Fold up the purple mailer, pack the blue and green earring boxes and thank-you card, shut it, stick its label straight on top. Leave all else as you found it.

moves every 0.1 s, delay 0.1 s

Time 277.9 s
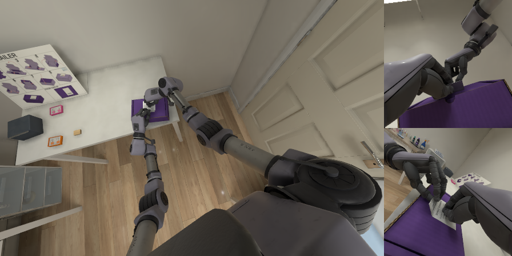C572 R438677341466594497407466489000t515547622i521552626m505547623r488543556l472540551e519626281 L436674330523541588515588455001t513465624i521450625m505448625r488457556l472460551e463646215

L500497498t502501499i500497500m500496500
Lt502504499i501491500m500492500r500501503l500501502
Lt503504499i501491500m500492500r500501505l500501504
Lr500501505l500501504
Lt504501500i500497501r500501505l500501504
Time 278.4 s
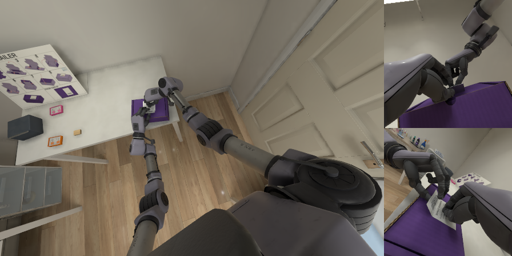C572 R438677341466594497407466489000t515547622i521552626m505547623r488543556l472540551e519626281 L436674329523541588515588455017t513472624i522441625m505439625r488458559l472461554e463646214

Lr500501505l500501504
L501500497t504499500i500499500r500501504l500501503
L501501496t503498500l500501502
L501501494t503497500
L501501493t503496500
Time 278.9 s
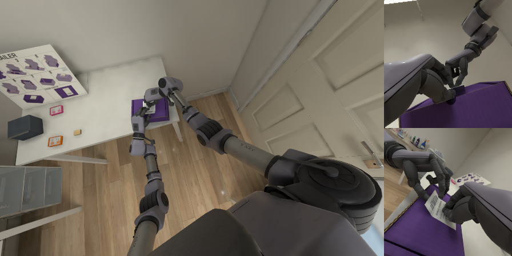C572 R438677341466594497407466489000t515547622i521552626m505547623r488543556l472540551e519626281 L436674329523541588515588455021t514474624i522438625m505438625r489460565l473462559e464647214

L502500491
L502500489t504495499
L502500487
L501500485t504494499
L502500481
